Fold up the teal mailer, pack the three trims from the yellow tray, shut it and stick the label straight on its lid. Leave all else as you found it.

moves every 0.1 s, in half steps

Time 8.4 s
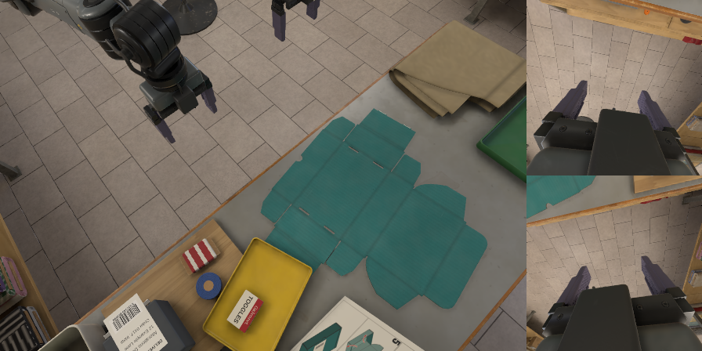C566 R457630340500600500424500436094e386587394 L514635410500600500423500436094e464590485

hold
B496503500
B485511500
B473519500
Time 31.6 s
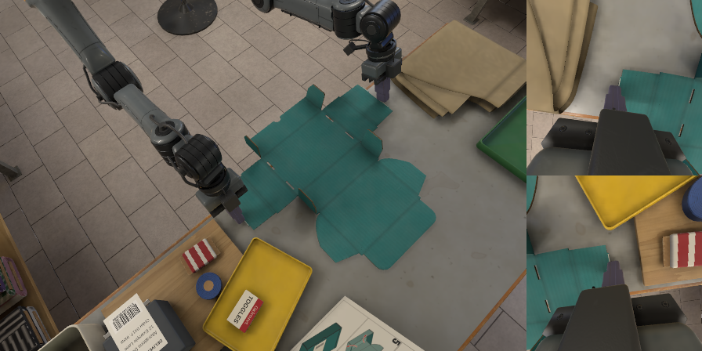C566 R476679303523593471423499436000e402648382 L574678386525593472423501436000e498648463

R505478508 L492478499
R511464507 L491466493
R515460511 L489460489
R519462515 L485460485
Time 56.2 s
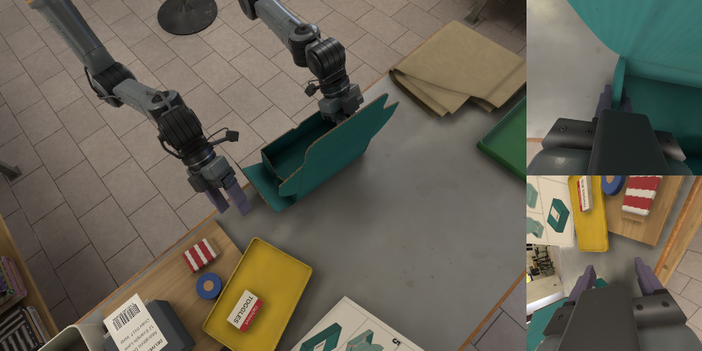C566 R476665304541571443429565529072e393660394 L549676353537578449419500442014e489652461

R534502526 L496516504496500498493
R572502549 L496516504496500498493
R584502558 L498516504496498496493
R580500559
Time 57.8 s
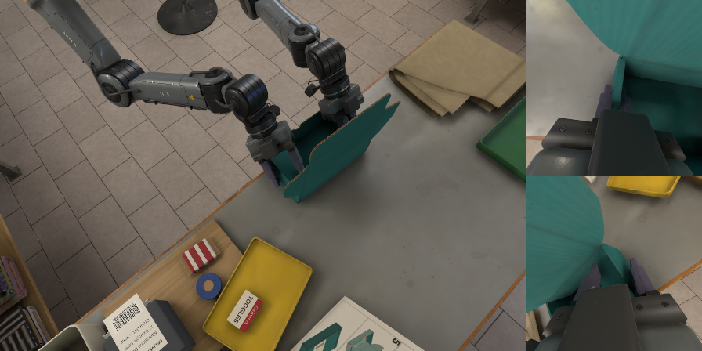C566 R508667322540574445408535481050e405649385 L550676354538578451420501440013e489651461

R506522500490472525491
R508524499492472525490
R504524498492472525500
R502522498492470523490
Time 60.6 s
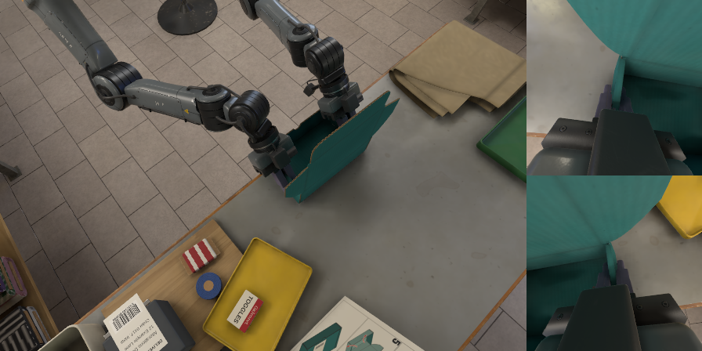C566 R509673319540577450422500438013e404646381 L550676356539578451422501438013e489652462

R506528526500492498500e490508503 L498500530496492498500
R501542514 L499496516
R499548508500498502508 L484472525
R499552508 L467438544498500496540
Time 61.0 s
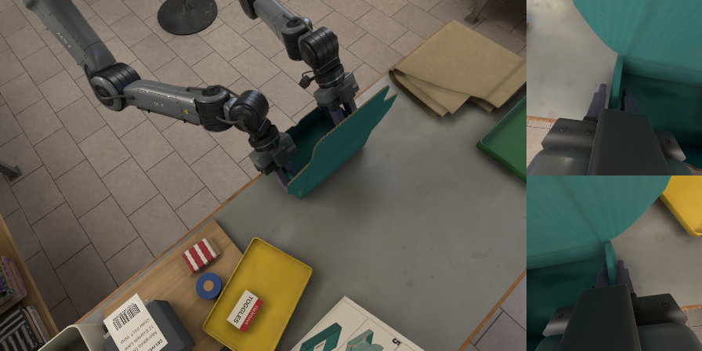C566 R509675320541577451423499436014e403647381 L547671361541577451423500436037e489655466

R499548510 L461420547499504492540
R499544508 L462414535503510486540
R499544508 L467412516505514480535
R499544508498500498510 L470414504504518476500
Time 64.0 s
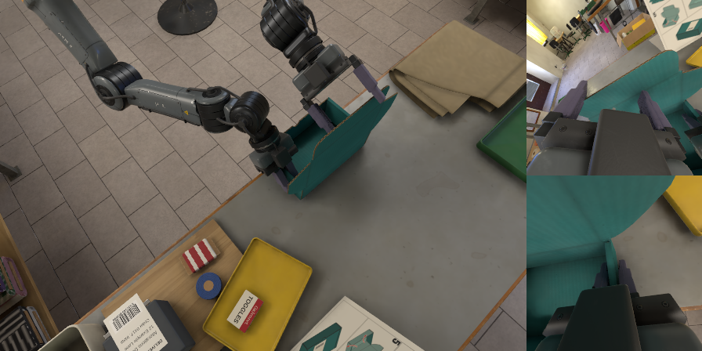C566 R509676321541578452424500435019e404647382 L538622333561534428431567473094e514630458

L491522513475500480500
L489530515481500485500
L487540519487500493500
L480554525
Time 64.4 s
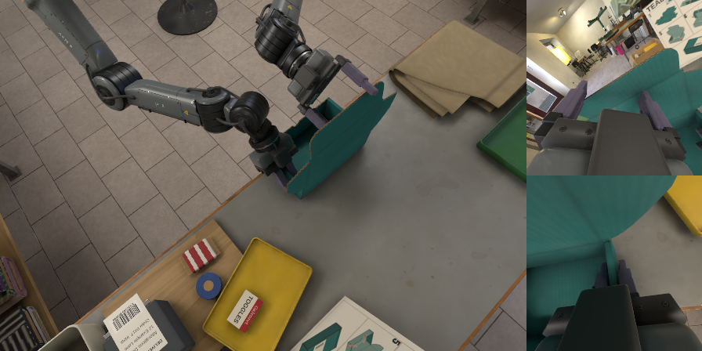C566 R509676321541578452424500435019e403647382 L537622335564511424442572462094e520627463

L476570530
L480576523
L489558513
L498554504
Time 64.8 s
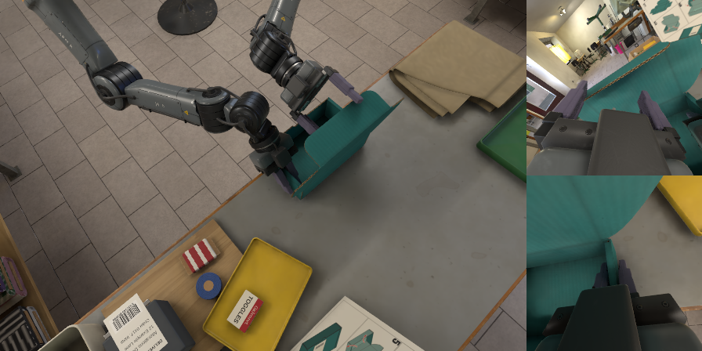C566 R509676321541578452424500435019e404647382 L533634338564513424441571462094e519631465

L502546500
L502532500
L498510504
L489466517
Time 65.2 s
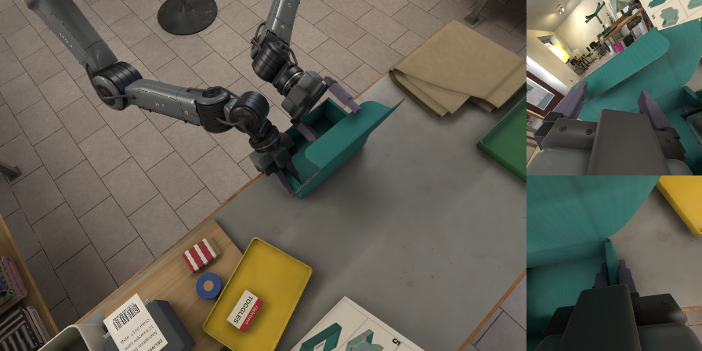C566 R509676321541578452424500435019e404647382 L534639338564513424440571462094e517633465

R498516506496502496511 L480430533502502504500e527480518
R498508506 L478436554505506514500e531494546
R497498508498502498540 L479460572510512521460
R493472513498502498540 L487486575514516525460
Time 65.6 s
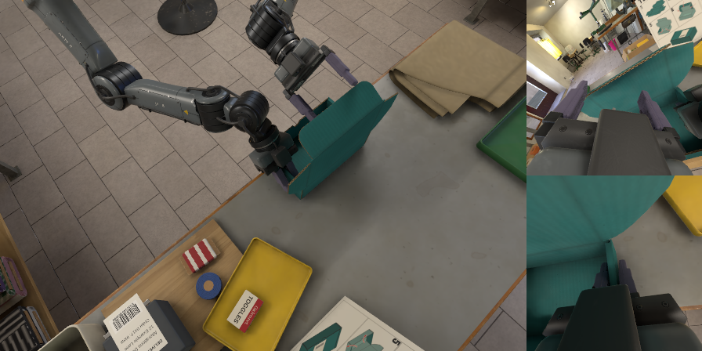C566 R509675321541578452424500435026e404647382 L530627348559522422432566468094e523633474

R489446513496502498540 L497498568514516525460
R486430507498502498540 L516504551512514523500
R486428503500502498538 L533508536510512521460
R484432501 L544514529510512521460
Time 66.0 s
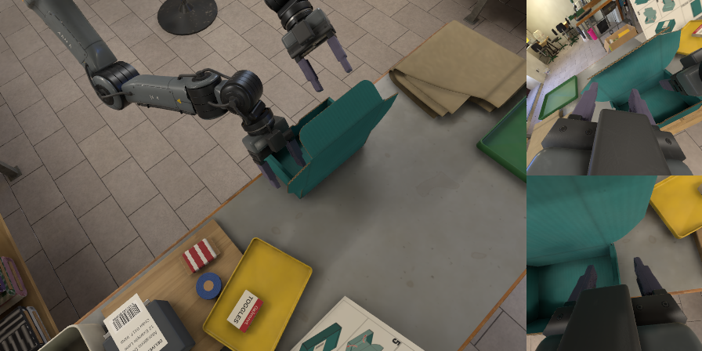C566 R506662324542577451424500436076e403647382 L532627360545538419419555481053e511650483

R467452484502502502500 L554518530512514521471
R447474464506504506500 L560520530514514523500e438504420
R434490448506504506500 L564522528516514525500e469470408
R428498443506504506500 L566520527516516527500e516442421
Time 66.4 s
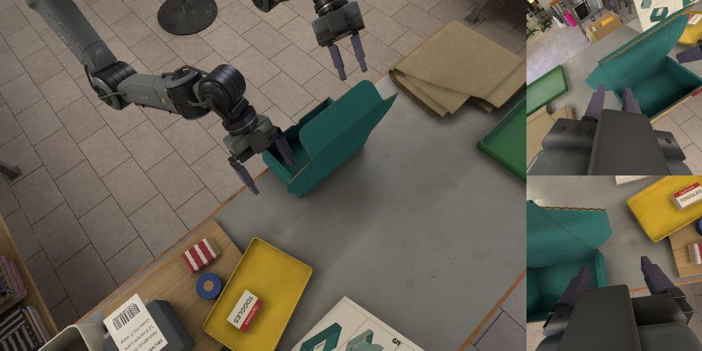C566 R496655317539579453422500437093e403648382 L545632367528552420409541495026e497652468

R428506447508504505500 L560516524514518525500e581432482
R439508458506504506500 L552514522512514521500e619432542
R447508466506504506500 L550516527513512519500e612434558
R439510462506504506500 L547522515514512521500e587426536
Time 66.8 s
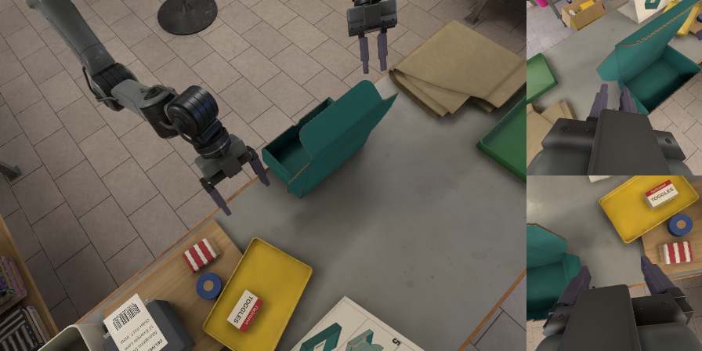C566 R482656307534583456421501439093e401650382 L557635372509563423403524508024e517638471

R424512451506504506500 L548528493514516525500e567412505
R426512451506504506500 L541528477512516525500e549408487
R445510464506504504500 L530522476509510519500e532418476
R460506475504502504500 L523520478509506513500e518428471
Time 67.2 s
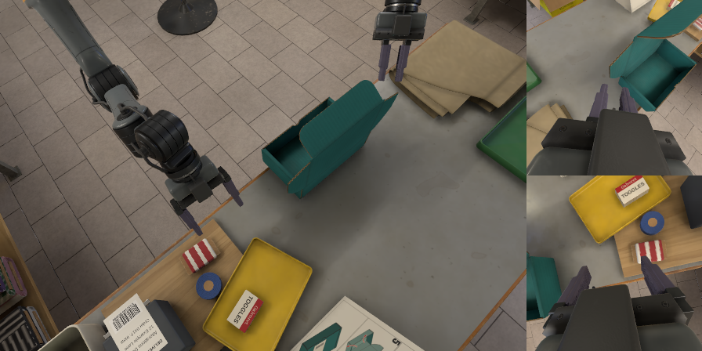C566 R467658298530586460419501441093e399650382 L565640368490569428402506520024e529619469

R462508479502502504500 L518522477507508512500e512420465
R458508475504502504500 L514520477507506512500e505410456
R441510462506504506500 L511510489505502508500e500438472
R431510455506504506500 L504504498
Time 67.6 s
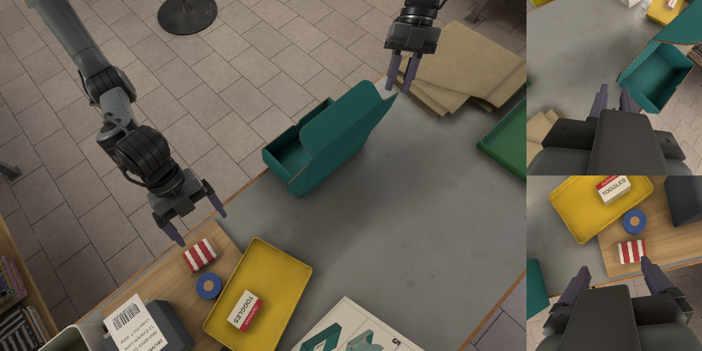C566 R458660292527589462418500443093e397649380 L568643364481571432403497524024e530602462

R450508469
R483504491502502502500
hold
hold
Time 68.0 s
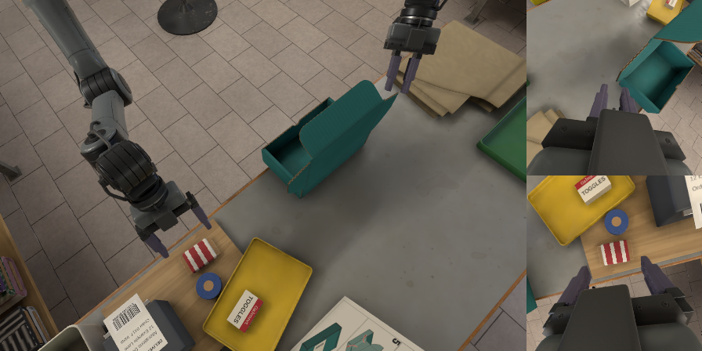C566 R451661288525590464417500444093e396648378 L568644364481571432403497524024e530602462

R500500500
hold
L498500498
L500498494
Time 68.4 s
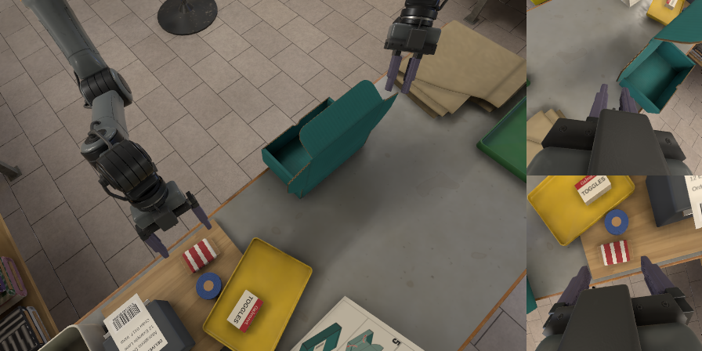C566 R451661288524590464417500444093e396648378 L568644364481571432403497524024e530602462

hold
hold
hold
R500504498
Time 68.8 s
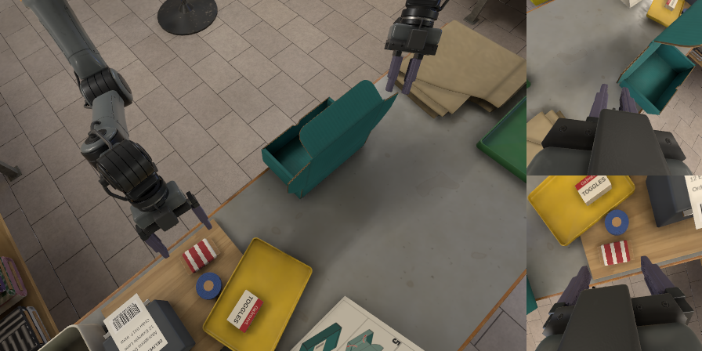C566 R451661288524590464417500444093e396648378 L568643363481571432403497524024e530601461

R505520488500498500500
R510538475500496500500
R512548469500494500500
R512546471
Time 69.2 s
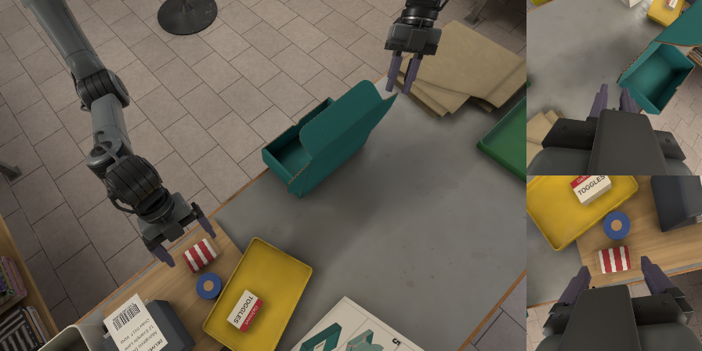C566 R453668283525590465419500442093e395647375 L568643363481571432403497524024e530601461

R511540481
R507534489
R504522498
hold
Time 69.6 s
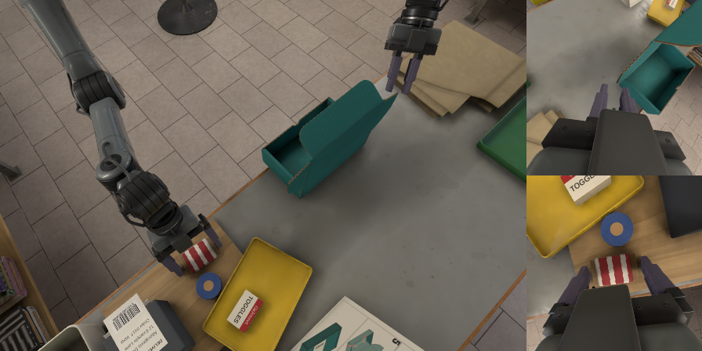C566 R455675280526590465419500441093e394646373 L568643363481571432403497524024e530601461

hold
R500498500500498500497
R500500500
hold
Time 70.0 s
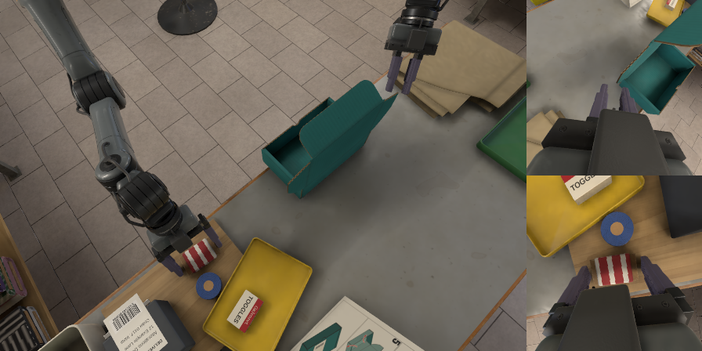C566 R455675280526590465419500441093e394646374 L568643363481571432403497524024e530601461

R500500500
R500500500500500500497
hold
R500500500500500500497
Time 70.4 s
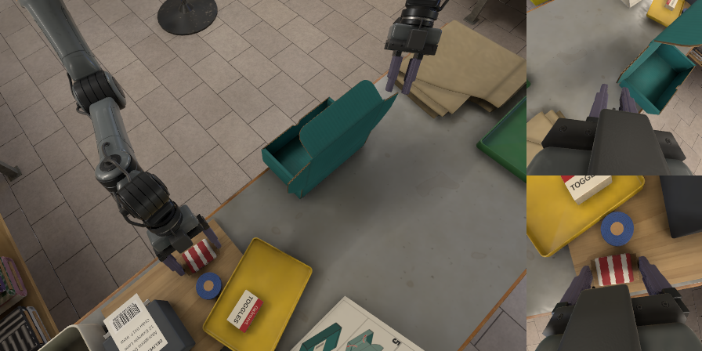C566 R455675280526590465419500441087e394646374 L568643363481571432403497524024e530601461

hold
R500500500500500500497
hold
hold
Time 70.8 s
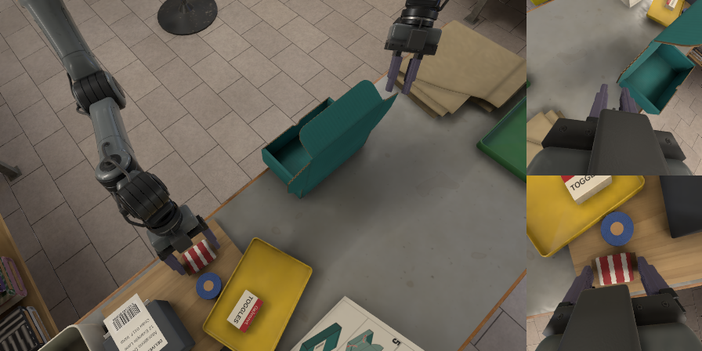C566 R455675280526590465419500441082e394646374 L568643363481571432403497524024e530601461

R500498500500500500497
R498490502
R497464510
R499440520500500500497
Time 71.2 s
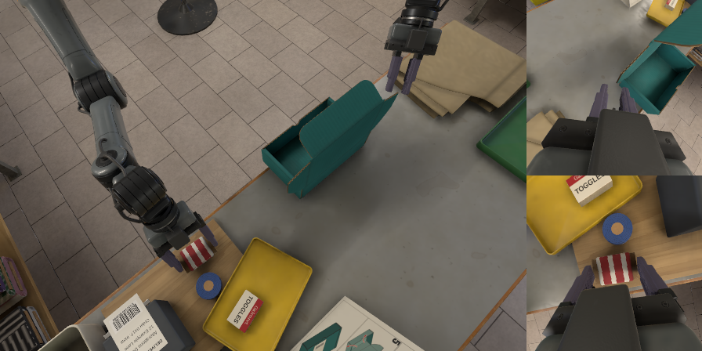C566 R454670282526590465419500441079e395646374 L568643363481571432403497524024e530601461

R513432537
R526436556
R541454573500498500500
R552474583500498500497
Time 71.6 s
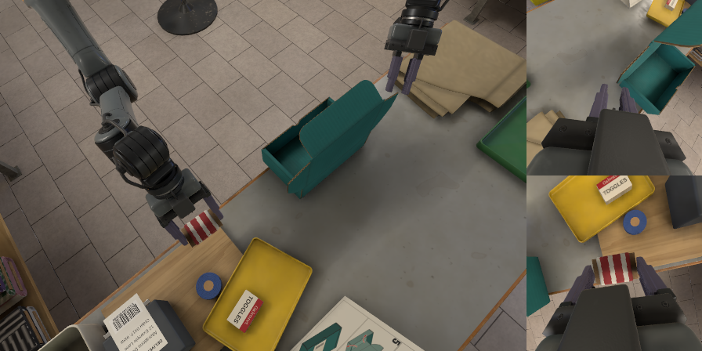C566 R461658295526590465420500440078e399647379 L568643363481571432403497524024e530601461

R556484584500498500500
R558484584
R564486580500498500500
R568490577500496500500
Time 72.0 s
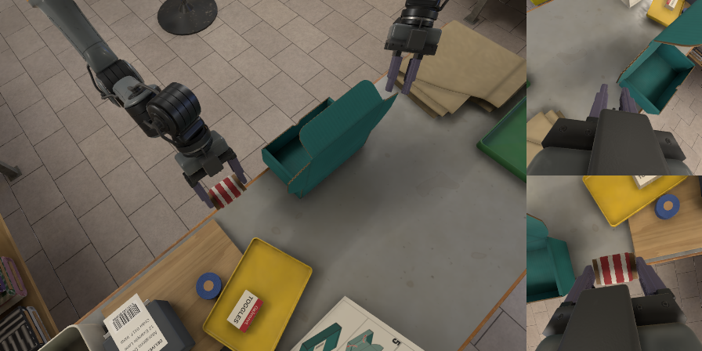C566 R474655313527590464421500439077e403650386 L568643363481571432403497524024e530601461

R571492573
R575496571502498500500
R577498567502498500500
R581502565500496500500
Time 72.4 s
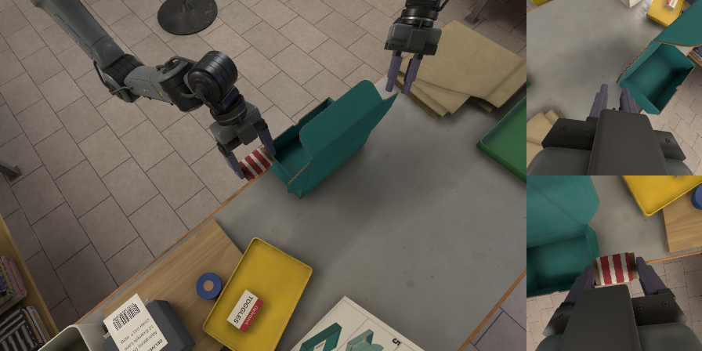C566 R491654329527590465422500438077e408649388 L568643363481571432403497524024e530601461

R581502563
R581502563500498500500
R581500565500496500500
R574502559
